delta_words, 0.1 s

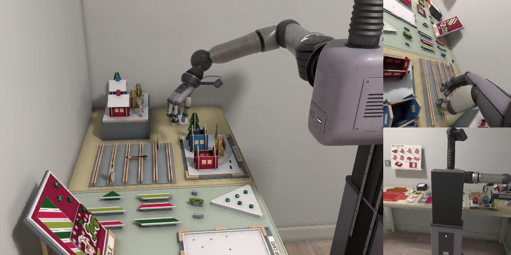R -32 496 1100, -2 100 0, -74 -2 -67, 14, tips 13 26 104, 20 53 105, 6 53 105, -9 34 55. Base. Camera 614, 1 43 90, 100 -1 0

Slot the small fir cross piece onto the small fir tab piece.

R left 32 down 11 away 13 cw 13 open 1t500500500i500500500m500500500r500500500
